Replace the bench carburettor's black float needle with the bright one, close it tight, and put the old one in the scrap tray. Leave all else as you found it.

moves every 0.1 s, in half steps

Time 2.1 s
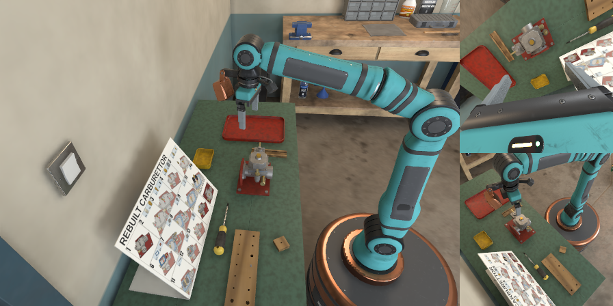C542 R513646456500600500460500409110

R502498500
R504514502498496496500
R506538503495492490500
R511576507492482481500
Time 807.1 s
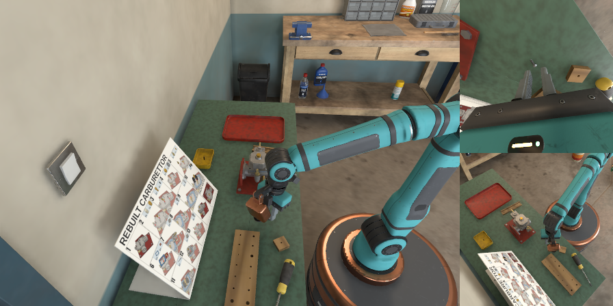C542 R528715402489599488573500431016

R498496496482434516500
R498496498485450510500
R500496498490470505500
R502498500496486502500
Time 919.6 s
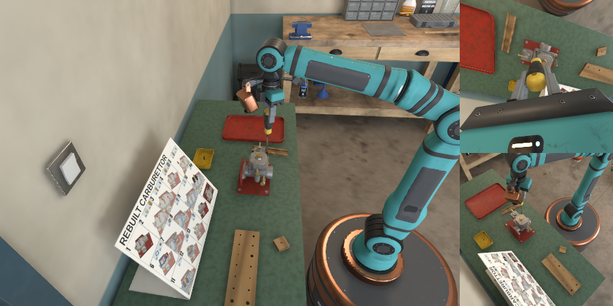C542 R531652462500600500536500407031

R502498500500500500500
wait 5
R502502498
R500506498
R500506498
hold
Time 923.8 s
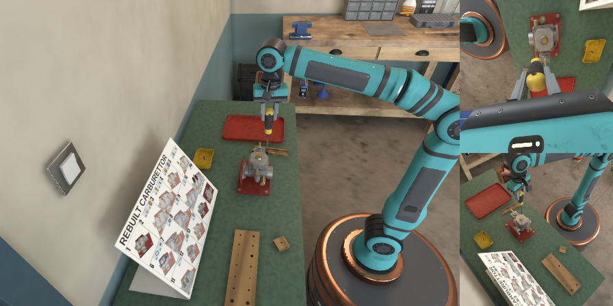C542 R531652462501600500400501491031

R500498500500366500500
R500498500500366500500
R502498498500368500500
R502496498498366500500
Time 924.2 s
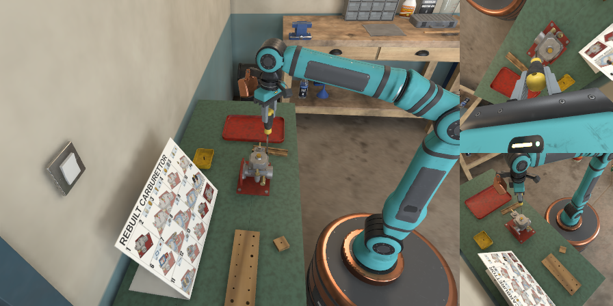C542 R531652462500600501438501422031

R502496498498374500500
R502496500498392500500
R502500500500418500500
R502504500500452500500
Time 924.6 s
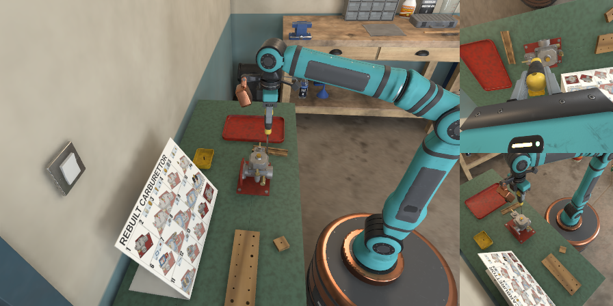C542 R531652462500600500495500400031

R502506498
hold
hold
R502498500500500500500
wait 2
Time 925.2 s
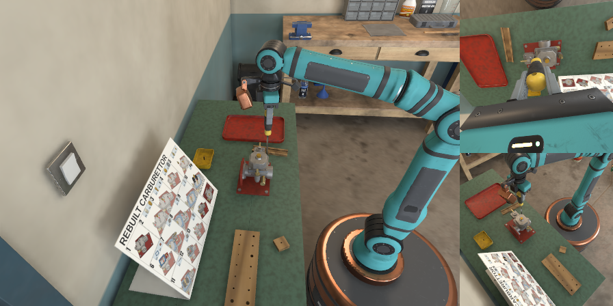C542 R531653462500600500500500400031

R502498500500544500500
R502498500500590500500
R504498500500626500500
R504498500500634500500
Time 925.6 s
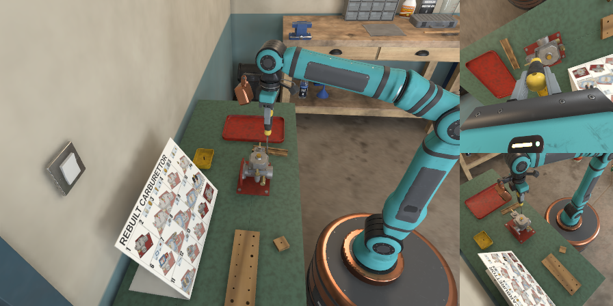C542 R531653462500600500459500409031

R504498500502634500500
R502498500500634500500
R502498500500634500500
R504498500500636500500
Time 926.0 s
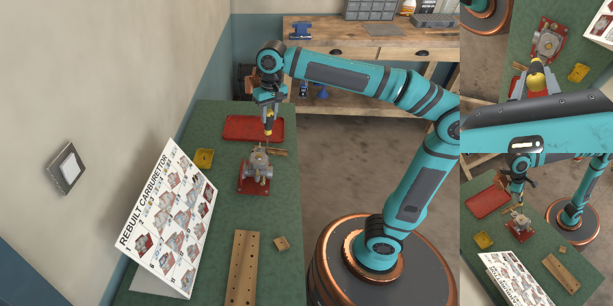C542 R531653462500600500410500457031

R504498498502636500500
R504498498502636500500
R502498498502634500500
R502498500500634500500
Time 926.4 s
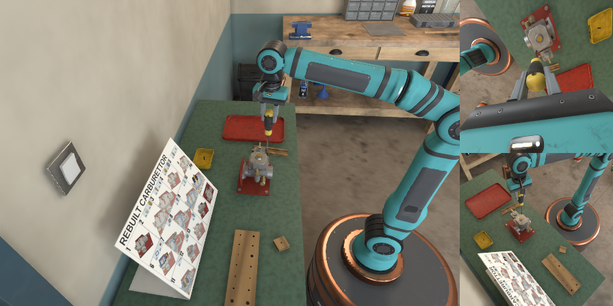C542 R531653462500600500411500546031

R502498500500634500500
R502498500500636500500
R502498498500634500500
R502496498502606500500
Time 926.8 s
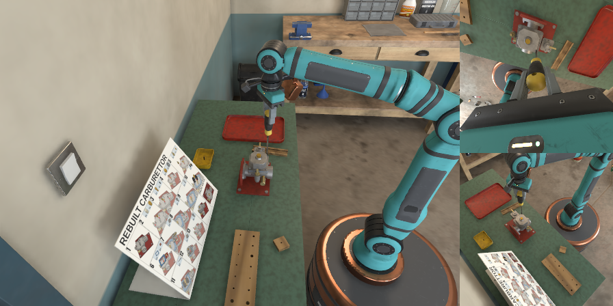C542 R531653462500600500473500596031

R502490498500562500500
R502488500500500500500
R504490500500444500500
R504496500500402500500
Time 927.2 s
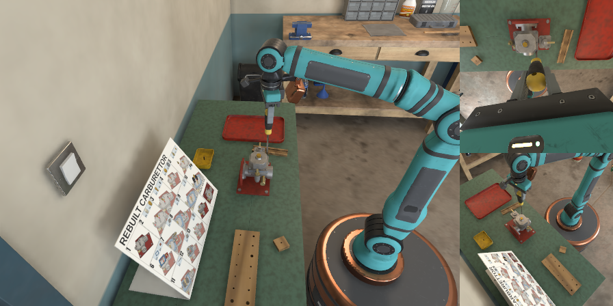C542 R531652462501600500487500599031

R502498500500380500500
R502498502500370500500
R500496502500368500500
R502496500500366500500
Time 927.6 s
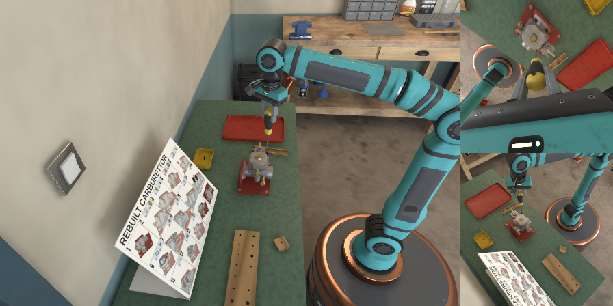C542 R531652462501600500423500564031

R500496500500366500500
R502498498500366500500
R500498500498366500500
R502498498498366500500
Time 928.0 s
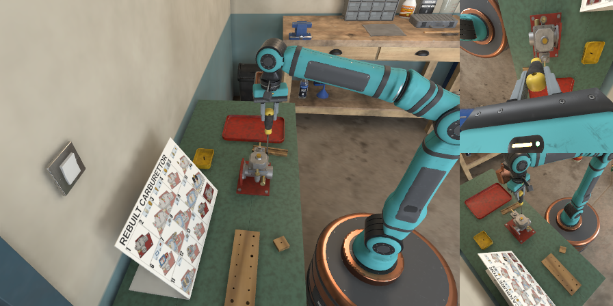C542 R531652462501600501401501488031

R502498500498368500500
R502498498500368502500
R502498498500368502500
R502496498500366500500
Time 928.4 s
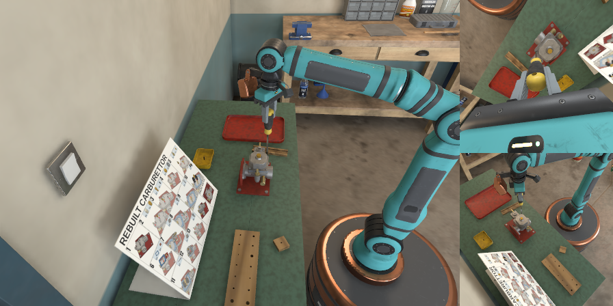C542 R531652462500600500432501427031

R502496500500376500500
R502496500498394500500
R502500500498424500500
R502504500
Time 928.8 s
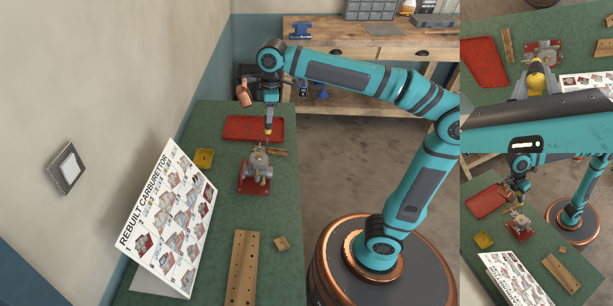C542 R531652462500600500502500400031

R502506500500484500500
R502504498
R502500498
hold
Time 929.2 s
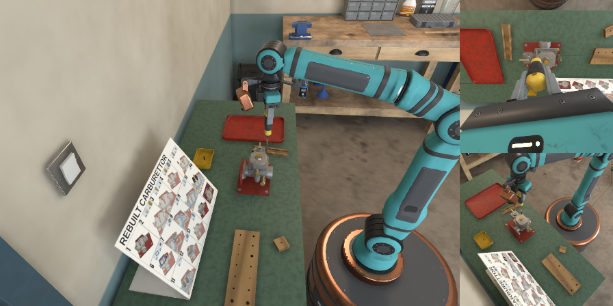C542 R531653462500600500509500400031

hold
R502498500500544500500
R502498502500590500500
R502498502500626500500
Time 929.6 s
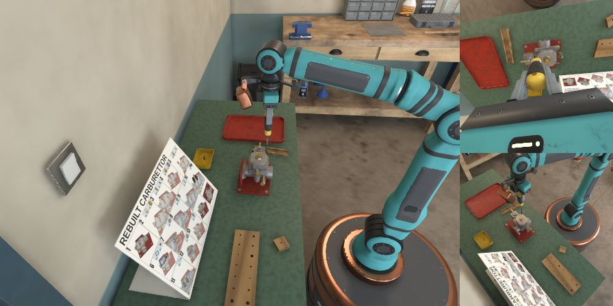C542 R531653462500600500487500401031

R502498502502634500500
R504498500502634500500
R504498500502634500500
R504498500502634500500
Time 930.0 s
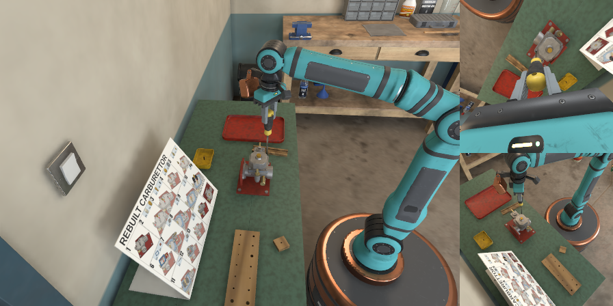C542 R531653462500600500420500441031

R502498500502634500500
R502498500502634498500
R504498500502634500500
R504498500502636500500
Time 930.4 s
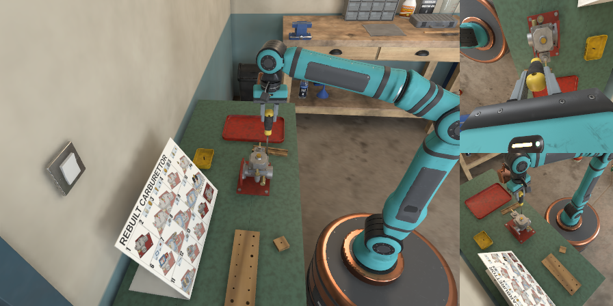C542 R531653462500600500402500518031

R504498498502636500500
R502498498502636500500
R502498498502634500500
R504498500500634500500
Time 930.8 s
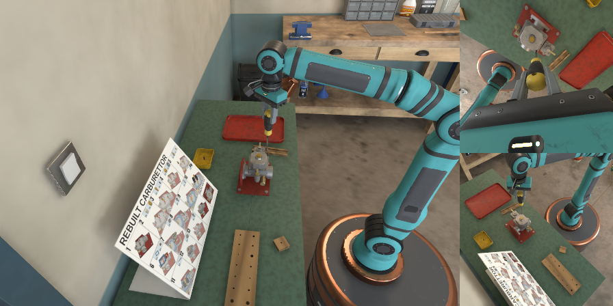C542 R531653462500600501446499584031

R504496500500606500500
R502490500500564500500
R502488500500500500500
R502490500500444500500
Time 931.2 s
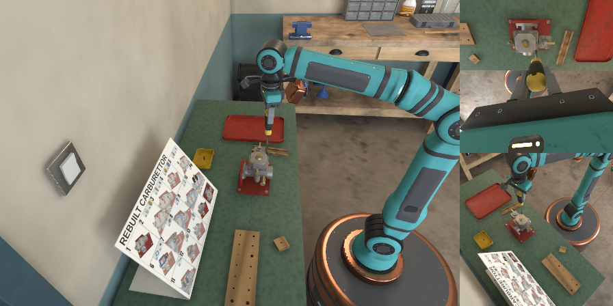C542 R531653462500600501490499599031

R502494500500400500500
R502498500500380500500
R502498500500372500500
R502498500500368500500
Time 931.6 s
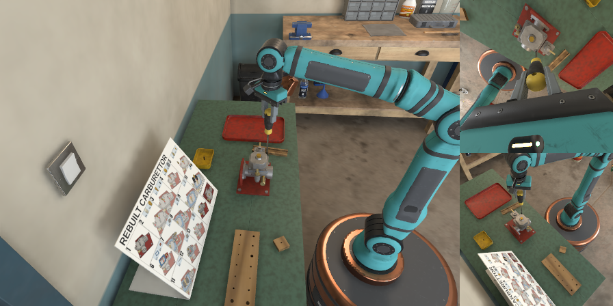C542 R531652462500600500431500572031

R502498500500368500500
R500496500500366500500
R500498500500366500500
R500498500500366500500
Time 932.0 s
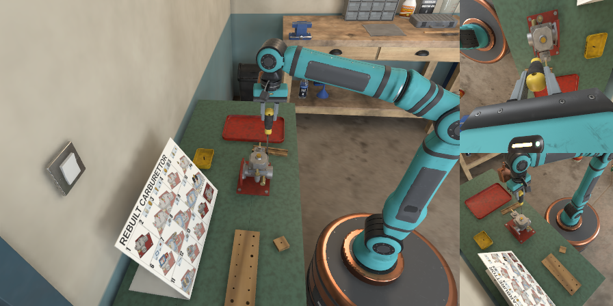C542 R531652462500600501400500499031

R502498500500366500500
R502496498500368500500
R502496498498368500500
R502498498498368500500
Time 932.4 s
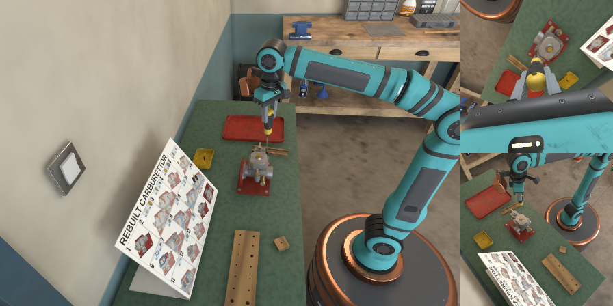C542 R531652462500600501424501435031

R502498500498366500500
R502498500500376500500
R502496498500394500500
R502500498500424500500
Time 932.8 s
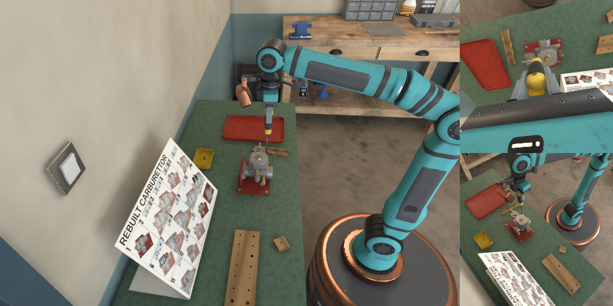C542 R531652462500600501499501400031

R502504498500458500500
R502506500
hold
hold
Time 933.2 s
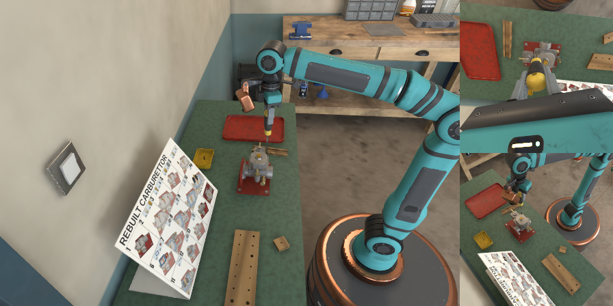C542 R531653462500600500518500402031

R502498500500500500500
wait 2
R502498500500544500500
R502498500500590500500
R502498500500626500500
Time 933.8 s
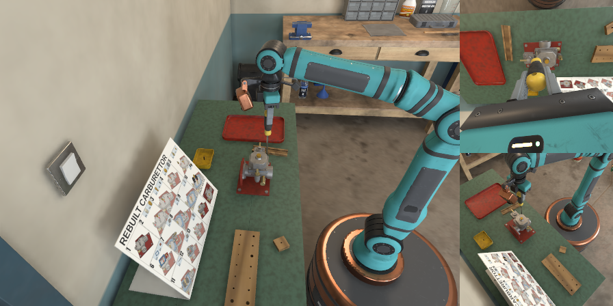C542 R531653462500600500496500400031

R504498500500634500500
R504498500500636500500
R504498500500636500500
R502498500500636500500
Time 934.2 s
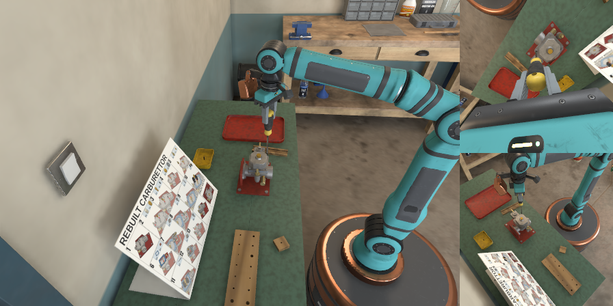C542 R531653462500600500425500434031

R502498498500636500500
R502498498502636500500
R504498498502636500500
R504498498500634502500
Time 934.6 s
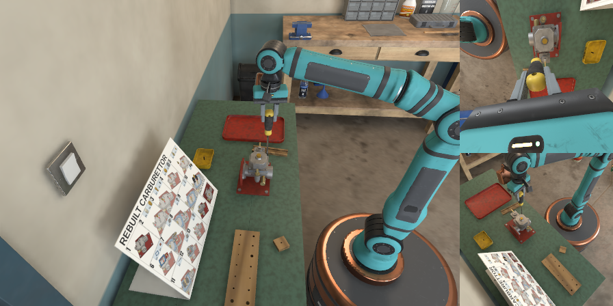C542 R531653462501600500401501511031

R504498500500636502500
R502498500500636500500
R502498498500636500500
R502498498500634500500
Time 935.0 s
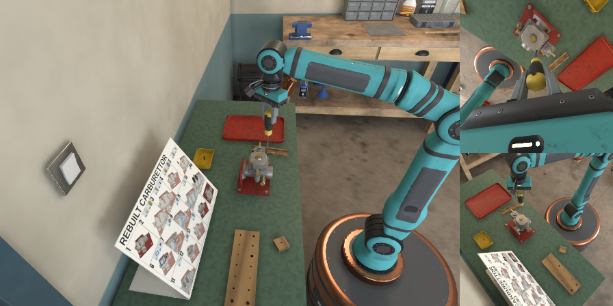C542 R531653462501600500440500580031

R502498498502634500500
R502498498500622500500
R502492500500582500500
R502488500500528500500
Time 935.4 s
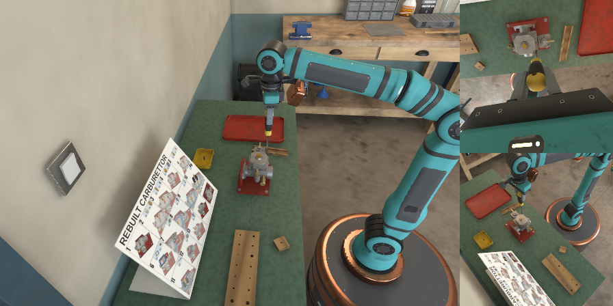C542 R531653462501600500508500600031

R502488500500464500500
R502492500500416500500
R502498500500386500500
R502498502500372500500
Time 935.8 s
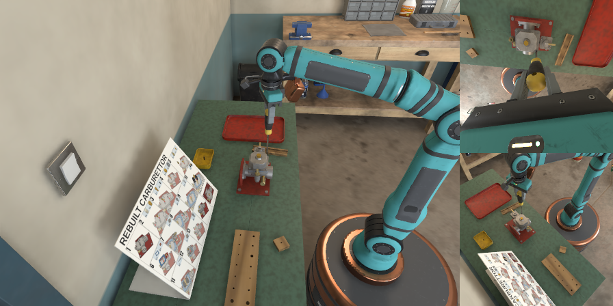C542 R531652462501600500472500596031

R502498500500368500500
R502498500500368500500
R502498500500368500500
R502498500500368500500
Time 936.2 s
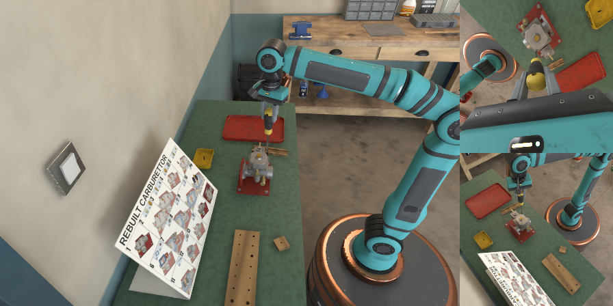C542 R531652462501600500412501547031

R500498500500366500500
R500496500500366502500
R500496500498366502500
R502496500498366500500
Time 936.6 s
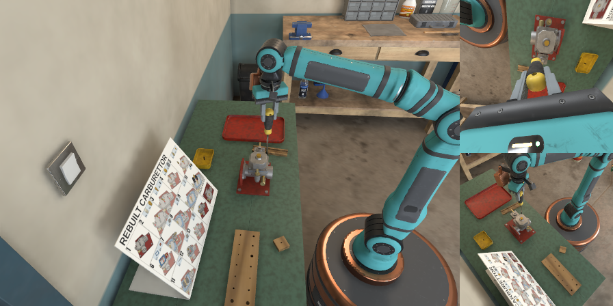C542 R531652462500600501405500469031

R502498498500366500500
R502498498500366500500
R502498498500370500500
R502498500500388500500
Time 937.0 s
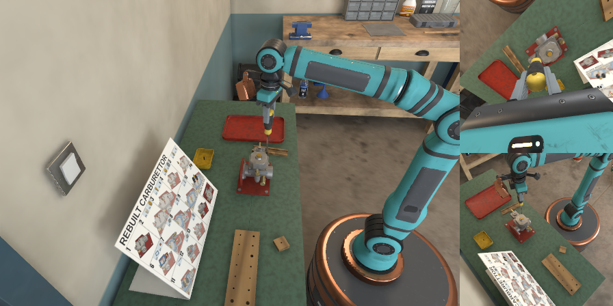C542 R531652462500600501457501410031

R502498500500412500500
R502502500498446500500
R502504498
R502506500
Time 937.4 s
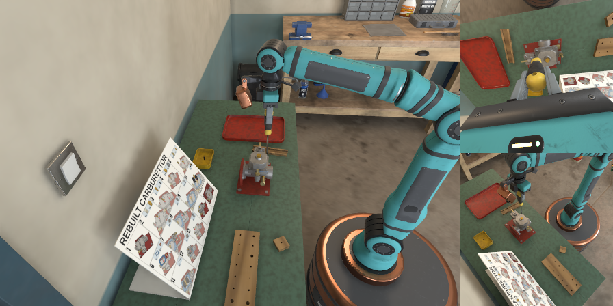C542 R531653462500600500496500400031

hold
hold
R502498498502500500500
hold
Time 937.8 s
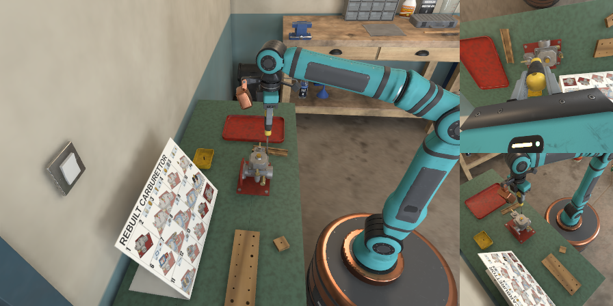C542 R531653462500600500497500400031

hold
R502498502500544500500
R502498502500590500500
R504498502500626500500
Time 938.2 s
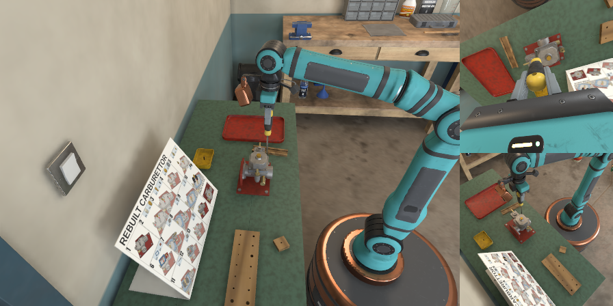C542 R531653462500600500466500406031

R504498500502634500500
R504498500502634500500
R504498500502636500500
R502498500502634500500
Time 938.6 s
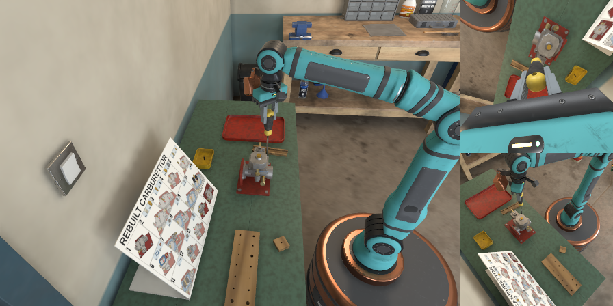C542 R531653462500600500408500461031

R504498500502634500500
R504498500502634500500
R504498500502634500500
R504498500502636500500
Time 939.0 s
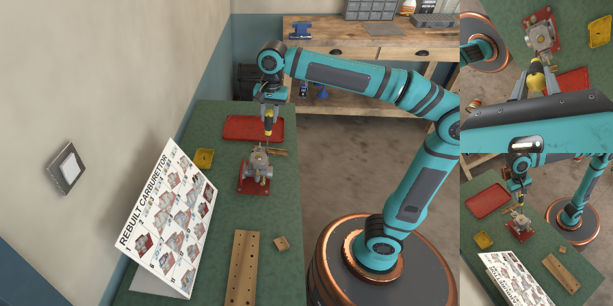C542 R531654462500600500408500539031

R502498498502636500500
R502498498500636500500
R502498498500634500500
R502498500500634500500
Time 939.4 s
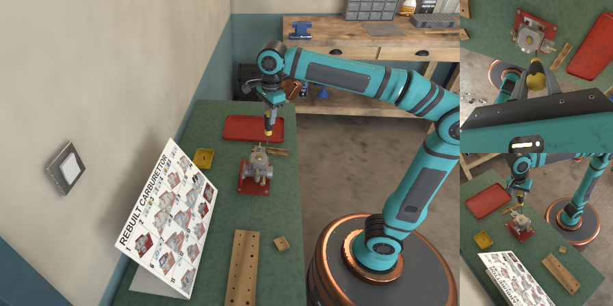C542 R531654462500600500466500594031

R502496500500606500500
R502490500500562500500
R502488500500500500500
R504490500500444500500
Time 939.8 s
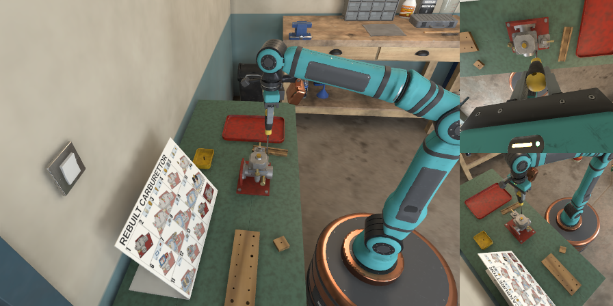C542 R531653462501600500501500600031

R502494500500402500500
R502498500500378500500
R502498500500370500500
R502498500500368500500
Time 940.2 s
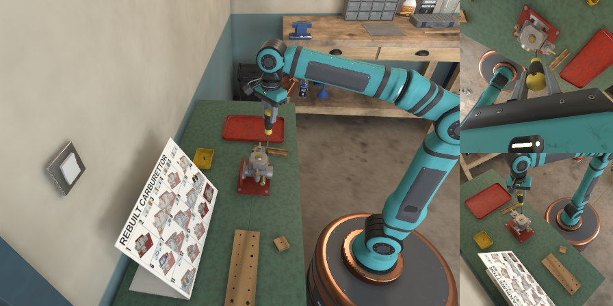C542 R531652462501600500432500573031

R502498500500368500500
R500496500500368500500
R500498500500366500500
R500498500500366500500
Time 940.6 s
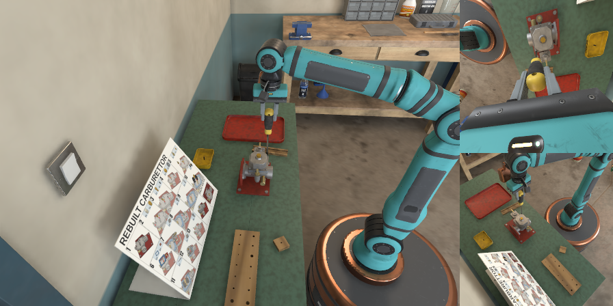C542 R531652462501600501400501502031

R502498500498366500500
R502496500498368500500
R502496500498368500500
R502498498500366500500
